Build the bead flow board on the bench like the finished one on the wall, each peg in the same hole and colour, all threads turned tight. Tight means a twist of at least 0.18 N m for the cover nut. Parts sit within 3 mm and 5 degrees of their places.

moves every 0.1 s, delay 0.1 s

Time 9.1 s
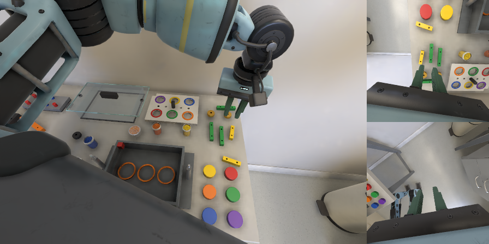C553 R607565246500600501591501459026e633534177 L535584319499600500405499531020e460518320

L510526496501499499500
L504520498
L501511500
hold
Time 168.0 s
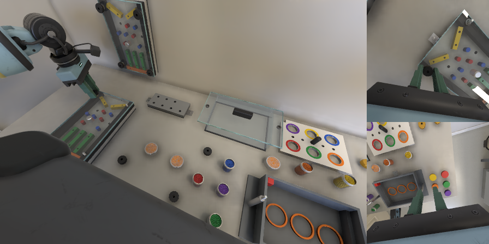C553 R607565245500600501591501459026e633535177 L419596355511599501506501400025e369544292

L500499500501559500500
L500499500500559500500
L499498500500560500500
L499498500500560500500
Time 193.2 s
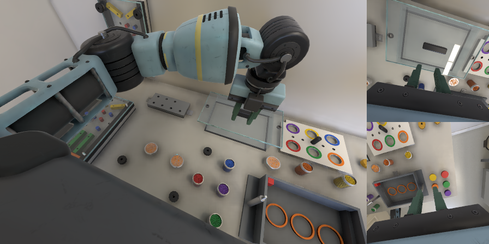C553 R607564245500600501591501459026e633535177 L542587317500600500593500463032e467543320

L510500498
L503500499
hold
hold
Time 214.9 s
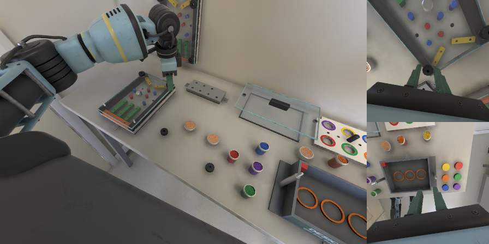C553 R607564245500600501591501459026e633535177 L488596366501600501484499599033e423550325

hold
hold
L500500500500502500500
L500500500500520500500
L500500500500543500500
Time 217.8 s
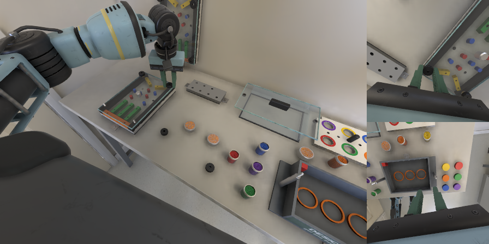C553 R607564245500600501591501459026e633535177 L488596366501600501403501524024e422545325

L500500499500540501500
hold
L500500499500503500500
hold
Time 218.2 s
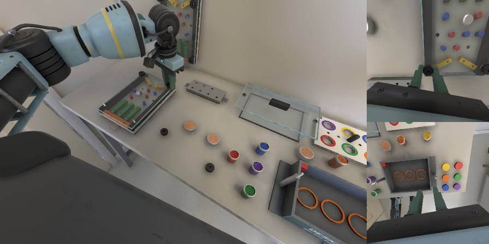C553 R607564245500600501591501459026e633535177 L488596366501600501431500573024e422544325

L500500499500500501510
L500500500500500501509
L500500500500498500500
L500500500500482500500
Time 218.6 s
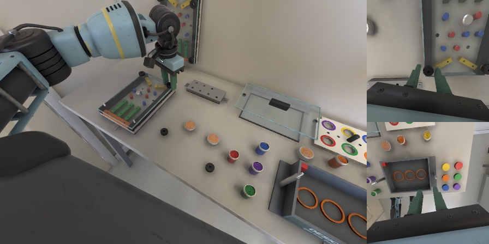C553 R607564245500600501591501459026e633535177 L488596366500600500432500573034e422544325

L500500500500461500500
L500500500500449500500
L500500500500446500500
L500500500500446500500
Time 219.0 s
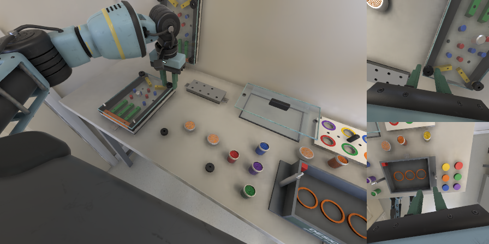C553 R607564245500600501591501459026e633535177 L488596366500600500406500534033e422545325

L500500500500446500500e500499500
L500500500500446500500
L500500500500446500500
L500501500500446500500
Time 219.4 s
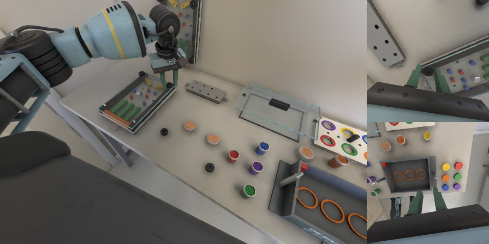C553 R607564245500600501591501459026e633535177 L488596366500600500410500457033e423545325

L500500500500446500500
L500500500500446500500
L500500500501446500500
L500500500501446500500e499498500
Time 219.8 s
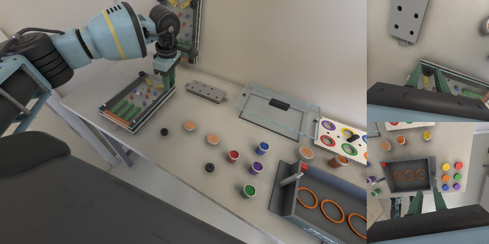C553 R607564245500600501591501459026e633535177 L488596366500600500459500409033e423546325

L500500500500446500500
L500500500500446500500
L500500500500448500500
L500500500500464500500
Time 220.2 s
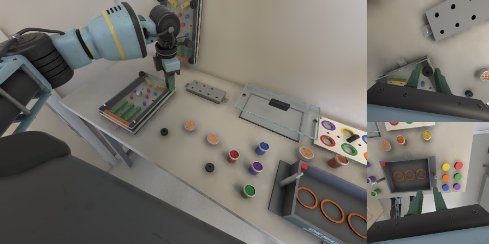C553 R607564245500600501591501459026e633535177 L488596366500600501545500411033e423546325

L500500500500485500500
hold
hold
L500500500500500500482
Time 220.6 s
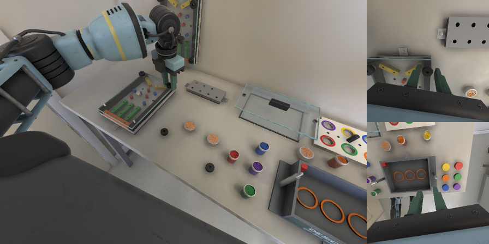C553 R607564245500600501591501459026e633535177 L488596366500600500572500430033e423547325

hold
hold
hold
L500500500500509499500
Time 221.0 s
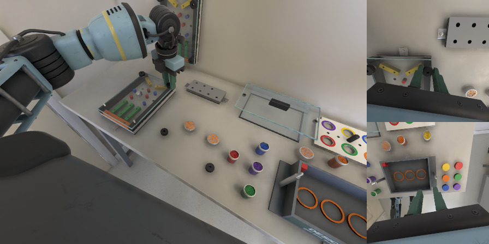C553 R607564245500600501591501459026e633535177 L488596366500600501572500430024e423547325

L500500500500529499500
L500500500500546500500
L500500500500552500500
L500500500500553500500
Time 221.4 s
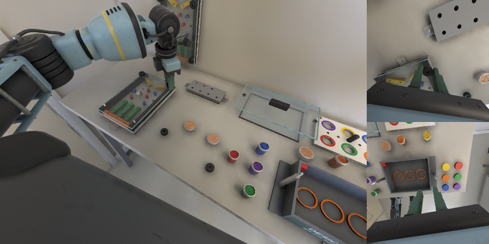C553 R607564245500600501591501459026e633535177 L488596366501600501532501405024e422547325

L500500500500553500500
L500500500500554500500
L500500501500554500500
L500500501500553500500e501495501
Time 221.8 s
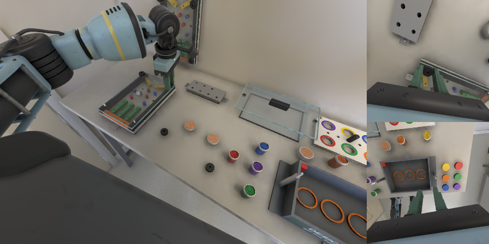C553 R607564245500600501591501459026e633535177 L488596366501600501464501407024e422546325

L500500501500553500500
L500500501500551500500
L500500501501544500500
L501500501501534500500
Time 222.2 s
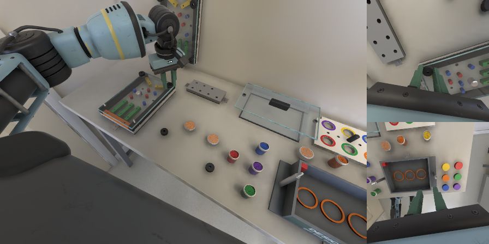C553 R607564245500600501591501459026e633535177 L487596366501600500407501464025e422545325

L501500500500522500500
L501500500500512500500
L501500500500508500500
L501500500500508500500
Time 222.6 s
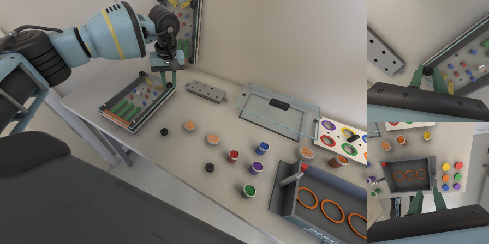C553 R607564245500600501591501459026e633535177 L487596366500600501400501491025e422545325

L501500500500508500500
L501500501500508500500
L501500501500512500500
L501500500500512500500
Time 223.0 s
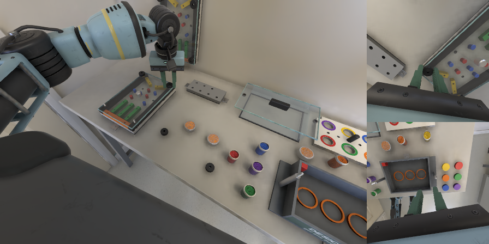C553 R607564245500600501591501459026e633535177 L487596366500600500400500503025e422545325

L501500500500508500500
hold
hold
L501500500500501499510
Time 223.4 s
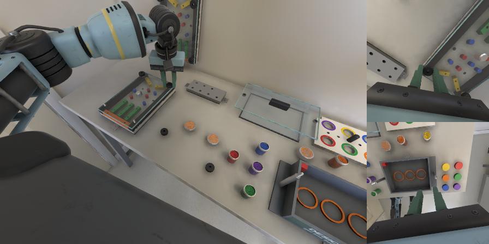C553 R607564245500600501591501459026e633535177 L487596366500600501401500512025e423545325

L501500500500501499508
L500500500500500500500
L499492500500497500500
L500482498500492500500
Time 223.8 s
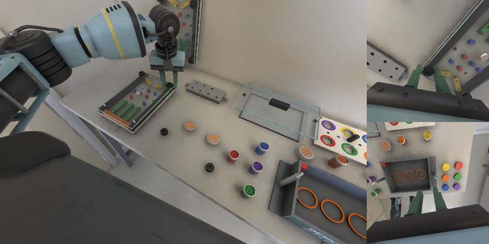C553 R607564245500600501591501459026e633535177 L488596366501600500401501512033e422545325

L505478487500485500500
L511480472500479500500
L517486460500474500500
L520493453500470500500e500496500
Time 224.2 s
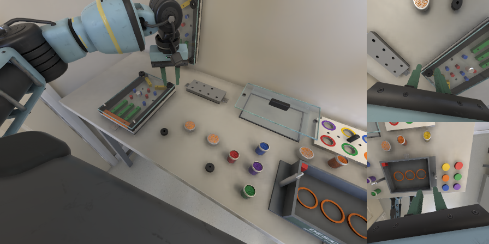C553 R607564245500600501591501459026e633535177 L491587358501600501401501487033e422542325

L521499450499466500500
L520500450499464500500
L520501450499464500500
L520501450500464500500
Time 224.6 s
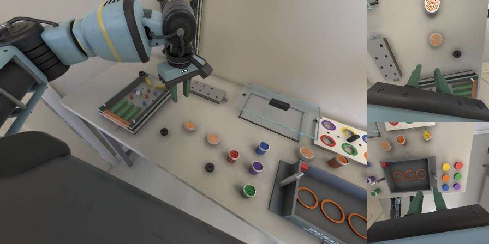C553 R607564245500600501591501459026e633535177 L499587337501600501419501442033e423541325

L521500450500464500500
L520500451499463500500
L520500451499464500500e525498502
L520500450500465500500e529496501
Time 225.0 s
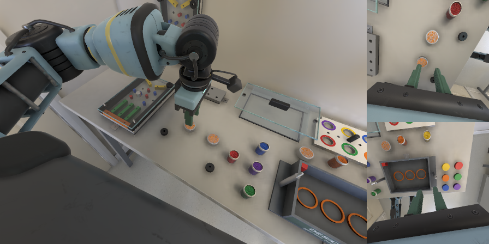C553 R607564245500600501591501459026e633535177 L508587315500600501460501408033e431542326

L521500450500466500500
L521502451499469500500
L517509458499474500500
L513515468500479499500
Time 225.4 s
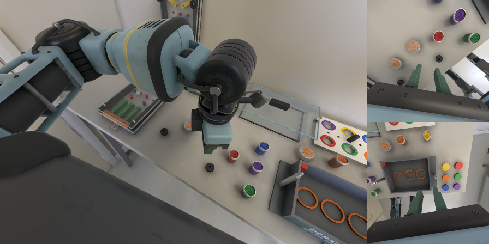C553 R607564245500600501591501459026e633535177 L516587294500600501505501400033e445541326

L507518481500486499500
L503517493
L500512499500498500500
hold
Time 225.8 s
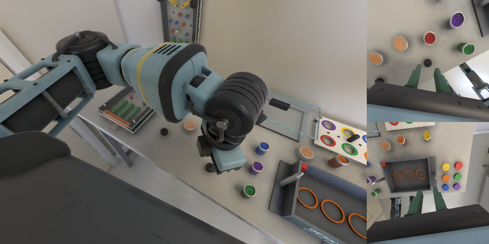C553 R607564245500600501591501459026e633535177 L519595287501600501522501402033e452545325

hold
hold
L500513501499501500500
L500525501499502500500
L500526501
